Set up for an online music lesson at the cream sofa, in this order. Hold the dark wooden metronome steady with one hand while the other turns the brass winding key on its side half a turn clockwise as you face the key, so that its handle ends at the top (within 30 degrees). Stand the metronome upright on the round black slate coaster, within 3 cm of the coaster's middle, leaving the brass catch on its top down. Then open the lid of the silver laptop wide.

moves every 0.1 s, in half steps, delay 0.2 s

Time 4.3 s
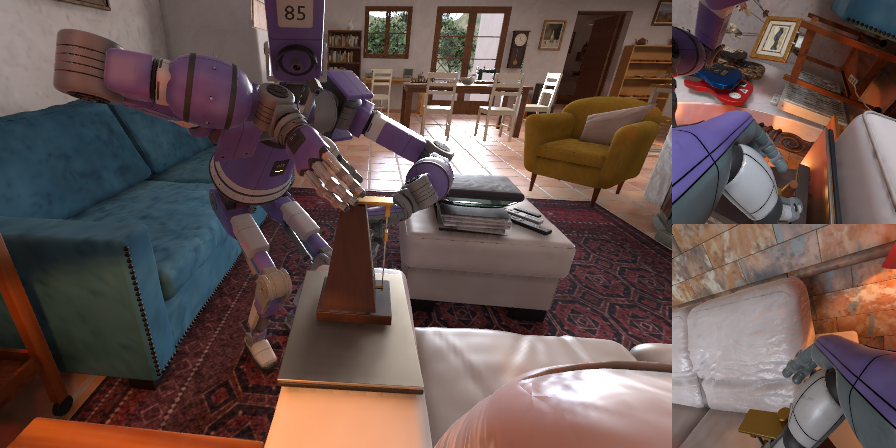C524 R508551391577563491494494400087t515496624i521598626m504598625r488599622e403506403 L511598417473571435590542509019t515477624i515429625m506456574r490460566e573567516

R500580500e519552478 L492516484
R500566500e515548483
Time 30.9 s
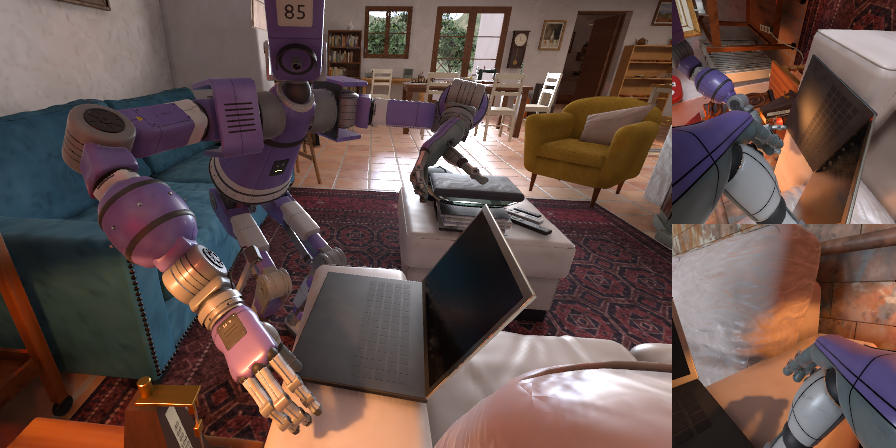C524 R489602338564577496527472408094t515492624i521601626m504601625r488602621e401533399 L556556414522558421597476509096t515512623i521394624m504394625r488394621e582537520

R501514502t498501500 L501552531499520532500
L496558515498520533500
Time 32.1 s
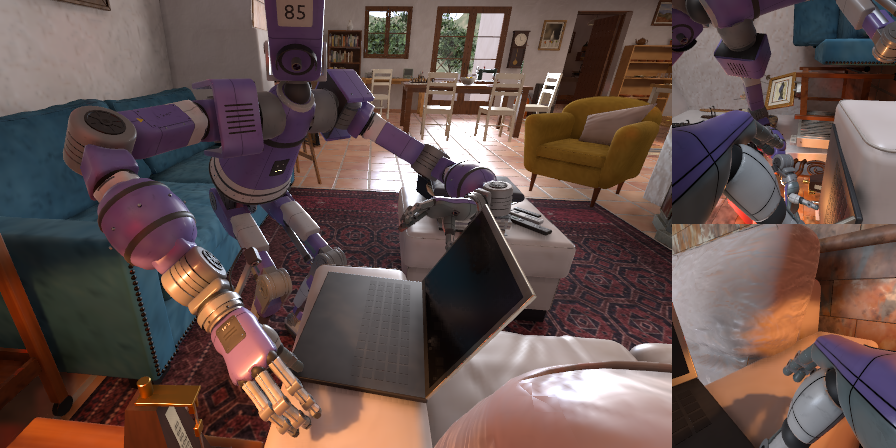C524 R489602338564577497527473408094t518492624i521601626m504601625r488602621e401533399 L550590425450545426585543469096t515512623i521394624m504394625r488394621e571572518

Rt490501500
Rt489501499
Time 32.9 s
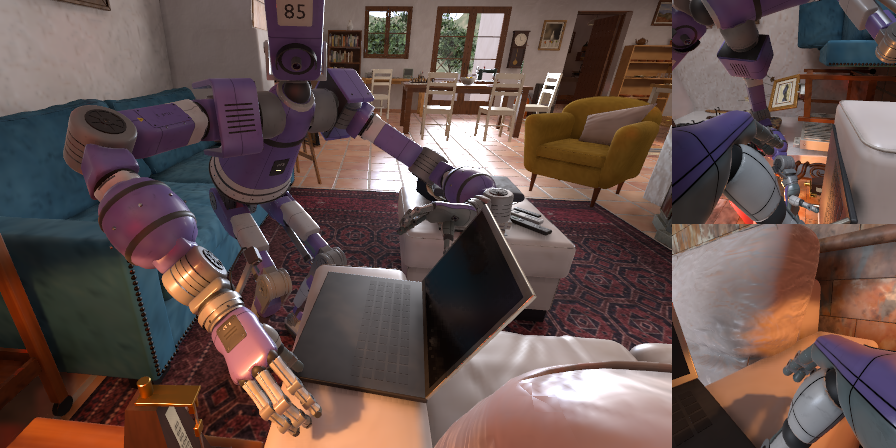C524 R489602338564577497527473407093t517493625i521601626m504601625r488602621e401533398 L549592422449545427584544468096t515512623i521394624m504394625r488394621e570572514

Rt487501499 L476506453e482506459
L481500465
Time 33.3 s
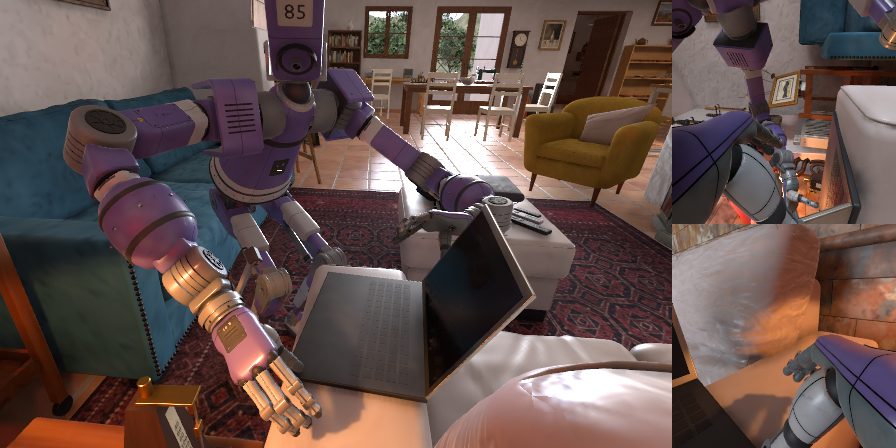C524 R489602338564577497527474407093t516493625i521601626m504601625r488602621e401533398 L544593413449545427584545469096t515513623i521394624m504394625r488394621e566574505

Rt487501498 L483500507500494500500
L479500512500492500500t500498501
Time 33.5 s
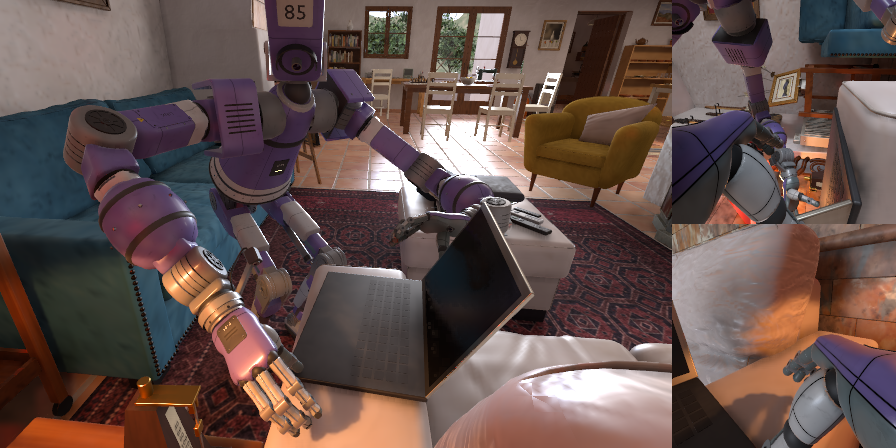C524 R489602338564577497527474407093t516493625i521601626m504601625r488602621e401533398 L543592412449545426584545469096t515514623i521394624m504394625r488394621e565574505

Rt488500498 L476500514500490500500
L474502515500490500500t500498501
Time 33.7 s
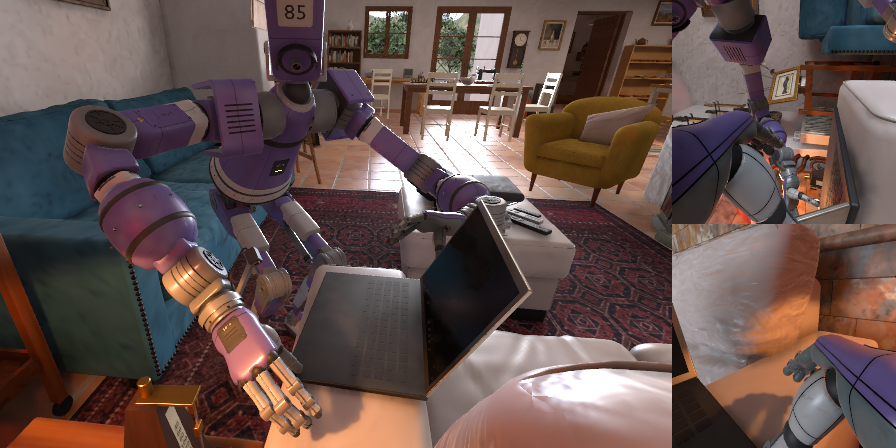C524 R489602338564577497527473407092t514494624i521601626m504601625r488602621e401533398 L541592414452545425585544472096t515513623i521394624m504394625r488394621e566576510

L472502516498490501500
Rt491498499 L470500516499488503500t500496501
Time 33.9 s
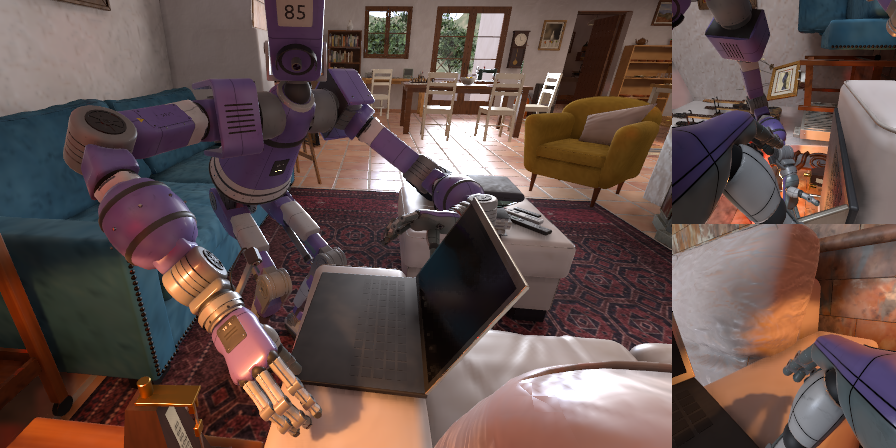C524 R489602338564577497527473407092t513494624i521601626m504601625r488602621e401533398 L539592415454545423586544475096t515514623i521394624m504394625r488394621e566577512

L473502513501488502500e501508538
Rt494496498 L473502511500490500500t500494502e502504532
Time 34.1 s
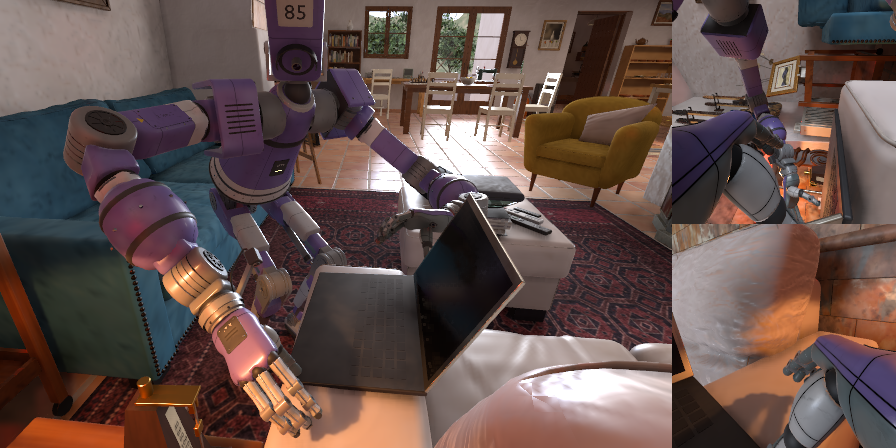C524 R489603338564577496527473408091t511495624i521601626m504601625r488602621e401533398 L535593417458545421587545479096t515515622i521394624m504394625r488394621e566580519

Rt496495498 L479500509498494501500
Rt497494498 L484500508498496501500t499494502
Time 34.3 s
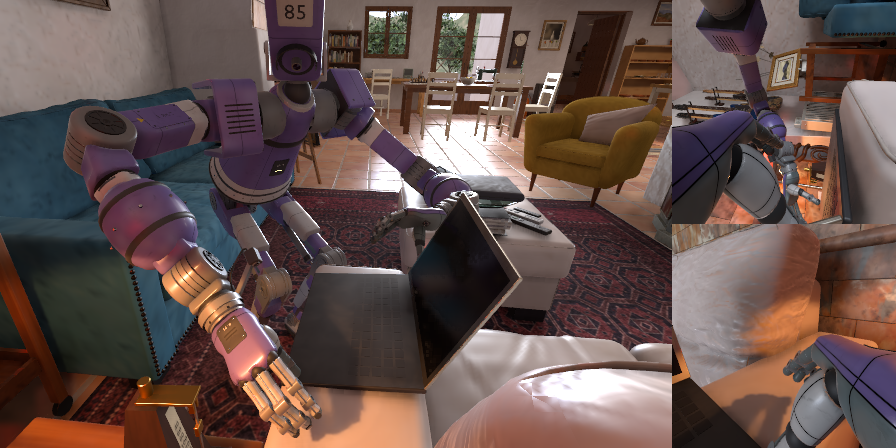C524 R489602337564577496527473408090t510496625i521601626m504601625r488602621e401533398 L533593418462545419588545483096t515515622i521394624m504394625r488394621e566580522

Rt499493498 L498502504
Rt500493498 L508506502500498500500t499495502
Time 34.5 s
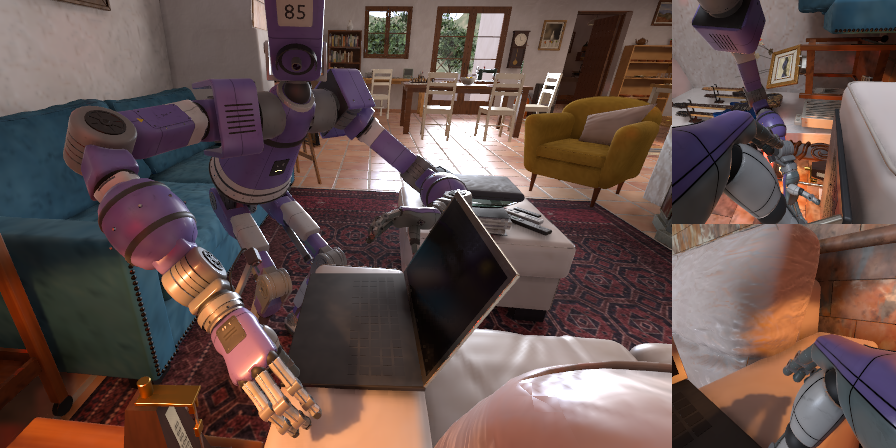C524 R489602337564577496527473408090t510496624i521601626m504601625r488602621e401533398 L532593419463544419588545484096t516513622i521394624m504394625r488394621e566581524

Rt500492498 L510506501
Rt500493498
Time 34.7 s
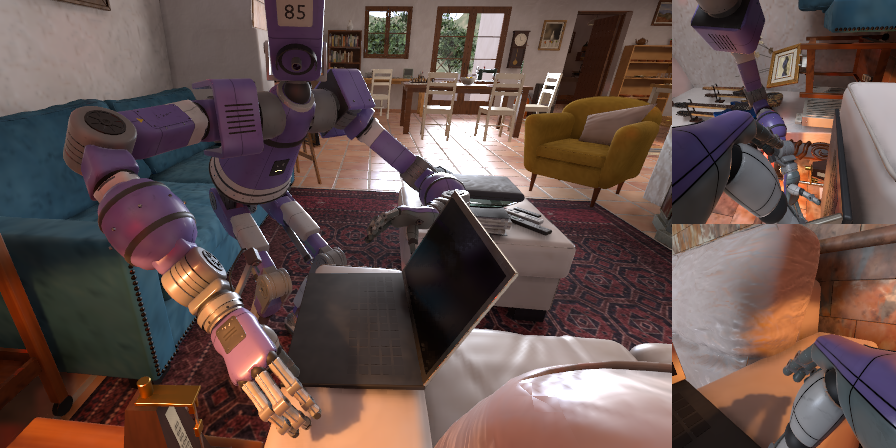C524 R489602337564577496527473408091t511495624i521601626m504601625r488602621e401533398 L532593419463544418588545485096t515510623i521394624m504394625r488394621e566581525

Rt500493498 Lt500501499
Rt499494498 Lt500502499
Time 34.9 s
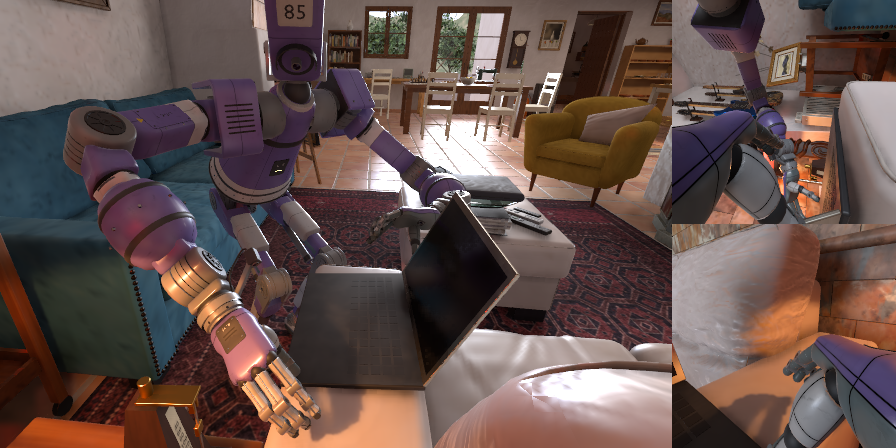C524 R489602337564577496527473408093t513493624i521601626m504601625r488602621e401533398 L532593419464544418588545485096t515509624i521394624m504394625r488394621e566581525

Rt499494498 L501500502t500503499
L507498517
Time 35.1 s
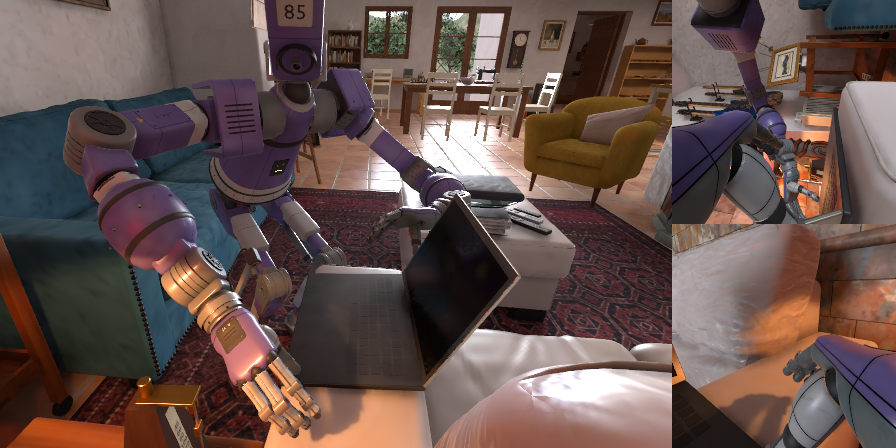C524 R489602337564577496527473408094t514492624i521601626m504601625r488602621e401533398 L532594419464544418588545485096t515509624i521394624m504394625r488394621e566581525

Rt498496499 L511492534
Rt497497499 L511480548
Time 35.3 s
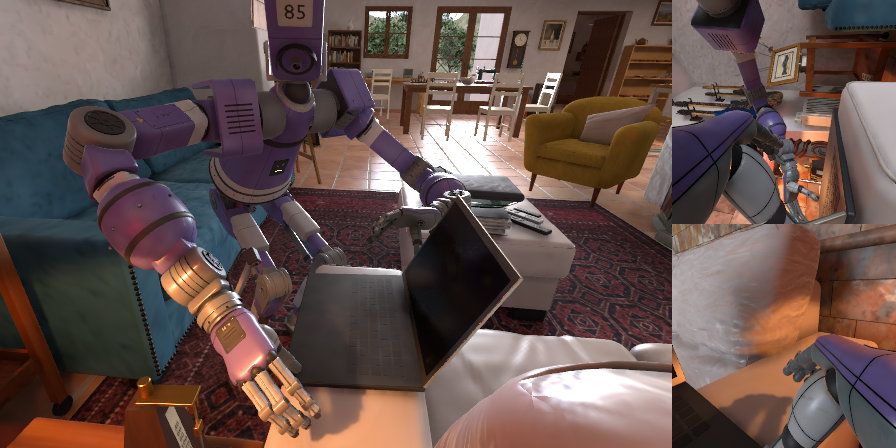C524 R489602337564577496527473408095t516491623i521601626m504601625r488602621e401533399 L533593421464544418588545485096t515512623i521394624m504394625r488394621e566581526

R503510505t496497499 L506470556
R503508505t495498499 L500464558e517474558
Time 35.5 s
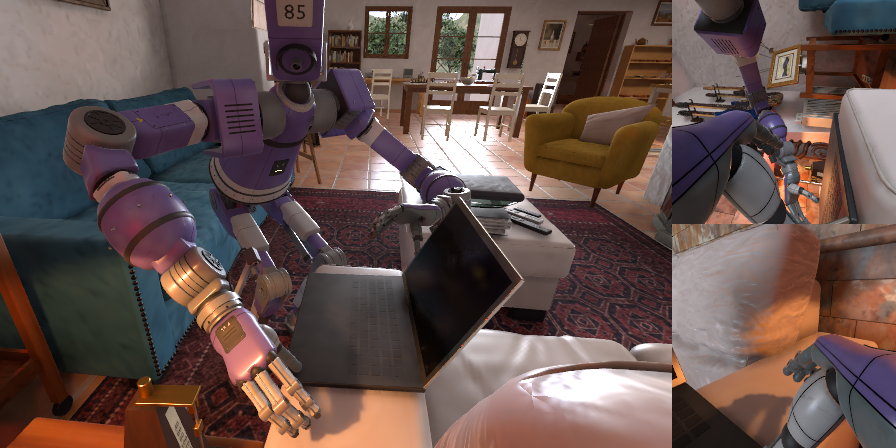C524 R488602337564577496527473408095t517491624i521601626m504601625r488602621e401533399 L534591426464544418588545485096t515512623i521394624m504394625r488394621e567580532

R503506505 L496460558e516468559
R501504504t495500499 L492458556
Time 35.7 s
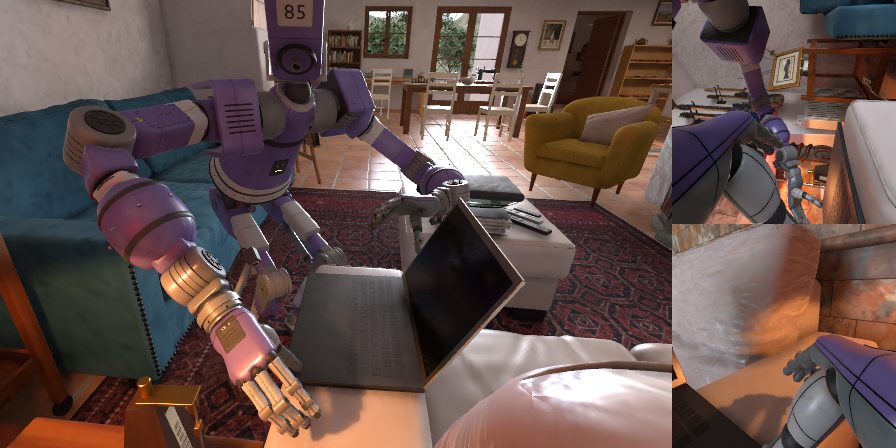C524 R489602337564577497527473408095t517491624i521601626m504601625r488602621e401533399 L534589430464544418588545485096t515512623i521394624m504394625r488394621e568579535

R502502503t495501500 L489456555
R501498502t495502500 L488456554
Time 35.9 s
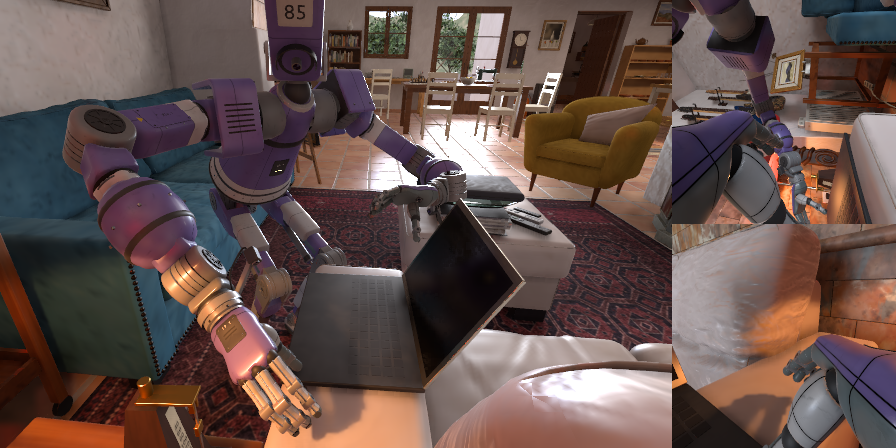C524 R489602338564577496527473408095t516491623i521601626m504601625r488602621e401533398 L533583438464544418588545486096t515512623i521394624m504394625r488394621e570574544

R501494502t496504501 L489460548
R498492501t497505501 L491466540
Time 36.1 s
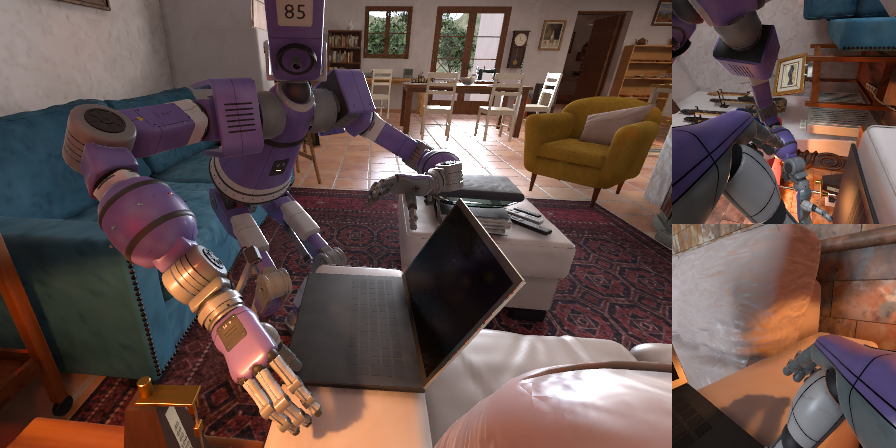C524 R489602338564577496527473408095t515491623i521601626m504601625r488602621e401533398 L532579443464545418588545486096t515512623i521394624m504394625r488394621e571572547

R500492500t500504501 L494474531
R502492499t502499501 L497486517
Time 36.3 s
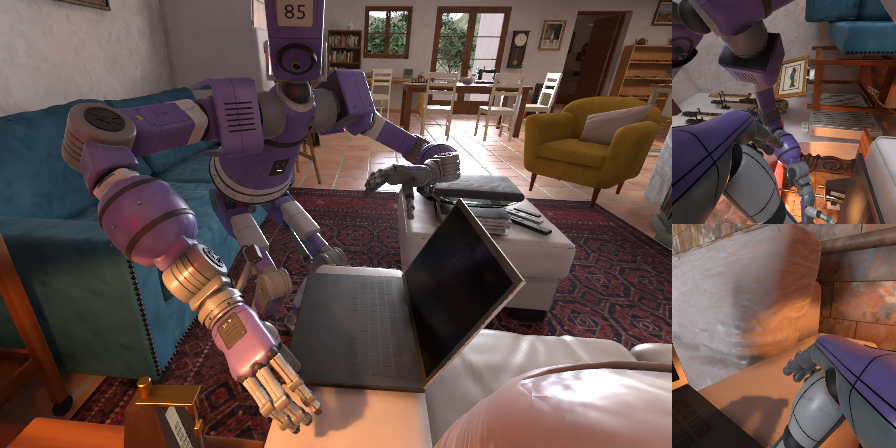C524 R489601338564577496527472408091t512495624i521601626m504601625r488602621e401532399 L531574448464544418588545486096t515512623i521394624m504394625r488394621e571568555

R500494500t503497500 L499496506
R500496500
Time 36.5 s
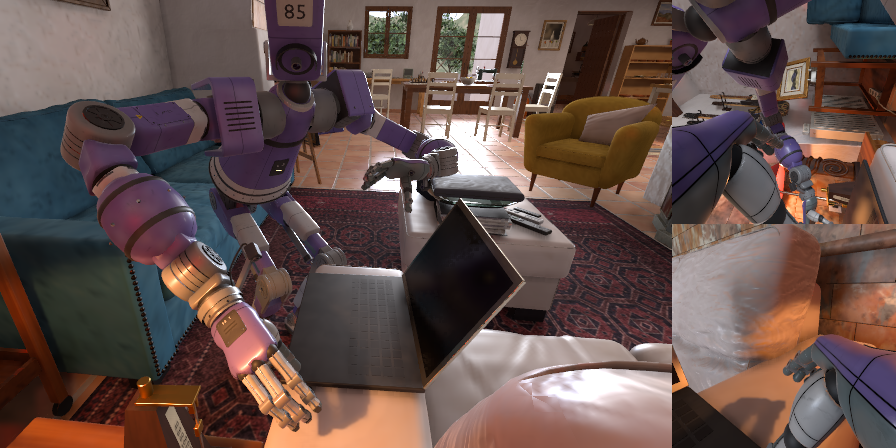C524 R489600338564577496527472408090t512496624i521601626m504601625r488602621e401531399 L531573450464544418588545485096t515512623i521394624m504394625r488394621e571567556

hold
Rt501499500
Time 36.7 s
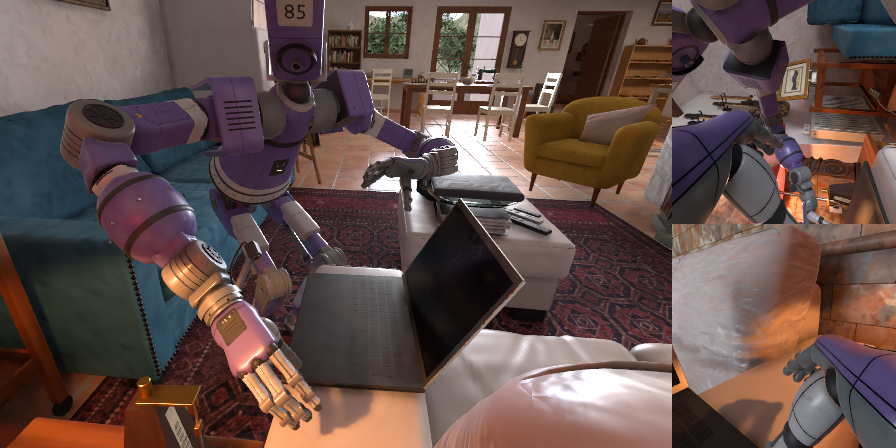C524 R489600338564577496527472408093t514493624i521601626m504601625r488602621e400531399 L531573451464544418588545485096t515512623i521394624m504394625r488394621e571566557

hold
R498494501
R493472507
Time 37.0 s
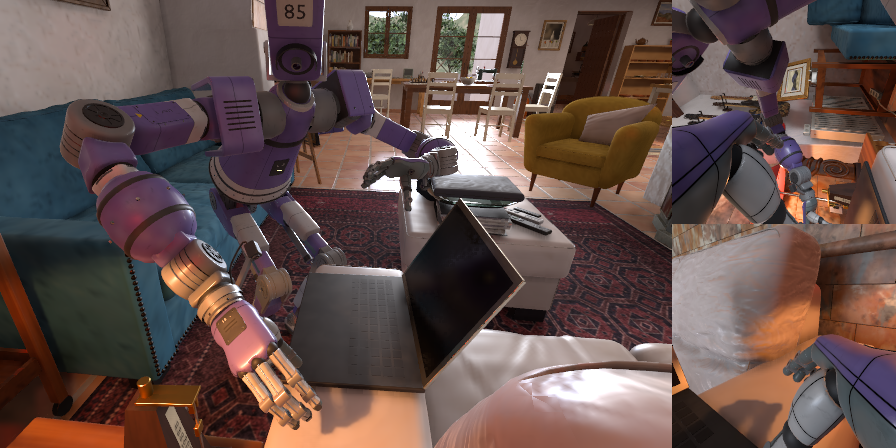C524 R489600338564577496527472408094t515492624i521601626m504601625r488602621e400531399 L531573451464544418588545485096t515512623i521394624m504394625r488394621e571566557

R485444517e482444512 Le500502500
R475430534e472426523 Le504494499
